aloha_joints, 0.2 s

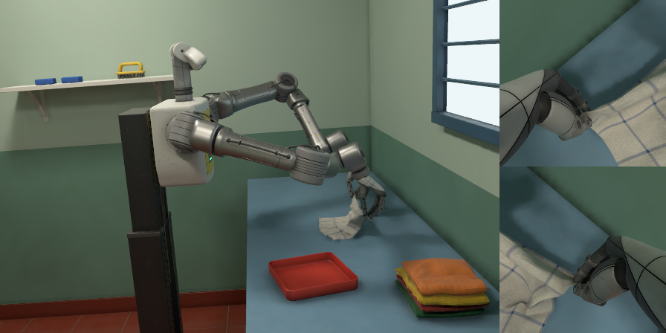R joints 69 31 -78 91 52 -74 76, 684 -23 896, -25 -1 -97, 97 5 -25, 0, tips 18 44 133, 25 59 135, 7 62 135, -11 55 131. L joints 94 51 -125 102 60 -36 89, 681 212 898, -24 1 -97, -97 2 24, 0, tips 18 -44 133, 24 -60 135, 6 -61 135, -11 -57 131. Torso joints 766. Base. Camera 312 -1725 1482, -2 98 -22, 100 1 -7
[1.649, 0.887, -2.175, 1.778, 1.042, -0.627, 1.560, 0.00, 0.018, -0.044, 0.133, 0.024, -0.060, 0.135, 0.006, -0.061, 0.135, -0.011, -0.057, 0.131, 1.200, 0.543, -1.354, 1.595, 0.900, -1.289, 1.328, 0.00, 0.018, 0.044, 0.133, 0.025, 0.059, 0.135, 0.007, 0.062, 0.135, -0.011, 0.055, 0.131, 0.766, 0.000, 0.000, 0.000]

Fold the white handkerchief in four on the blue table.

[1.606, 0.851, -2.136, 1.683, 1.119, -0.620, 1.465, 0.00, 0.018, -0.050, 0.131, 0.024, -0.057, 0.133, 0.006, -0.059, 0.134, -0.011, -0.057, 0.131, 1.203, 0.508, -1.358, 1.492, 0.921, -1.246, 1.271, 0.00, 0.018, 0.053, 0.130, 0.024, 0.054, 0.133, 0.007, 0.060, 0.134, -0.011, 0.055, 0.132, 0.767, 0.000, 0.000, 0.000]
